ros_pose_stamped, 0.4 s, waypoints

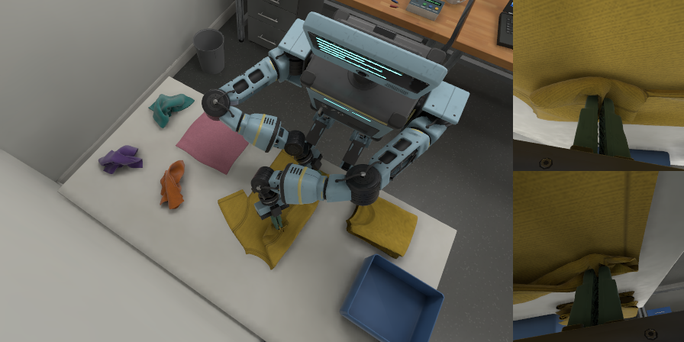R 310 34 826, 0 66 -75, -100 0 0, 3. L 559 -12 831, 29 51 -81, -86 51 1, 4. Base. Camera 830 57 1898, -35 -22 -91, -53 84 1
right_pose: {position: {x: 0.3099, y: 0.0344, z: 0.8260}, orientation: {x: -0.663, y: 0.661, z: 0.248, w: 0.249}}
right_gripper: {position: 0.0032}
left_pose: {position: {x: 0.5591, y: -0.0123, z: 0.8312}, orientation: {x: -0.470, y: 0.827, z: 0.155, w: 0.266}}
left_gripper: {position: 0.0041}
base: {forward: 0.0000, left: 0.0000, turn_left: 0.000}

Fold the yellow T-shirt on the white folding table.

right_pose: {position: {x: 0.3079, y: 0.0400, z: 0.8273}, orientation: {x: -0.642, y: 0.641, z: 0.296, w: 0.297}}
right_gripper: {position: 0.0019}
left_pose: {position: {x: 0.5574, y: -0.0036, z: 0.8358}, orientation: {x: -0.455, y: 0.808, z: 0.188, w: 0.324}}
left_gripper: {position: 0.0000}
base: {forward: -0.0001, left: 0.0000, turn_left: 0.000}
